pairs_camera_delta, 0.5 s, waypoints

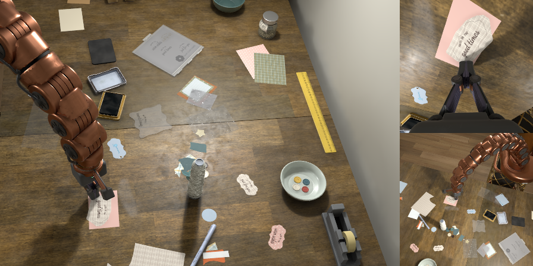R -271 151 1367, -7 61 79, -79 45 -42, 0. Camera 1234, 9 -59 -80

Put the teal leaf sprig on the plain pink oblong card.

position x=+10 y=-16 z=-12 rotation rx=-5.2 ry=+2.8 rz=-0.4
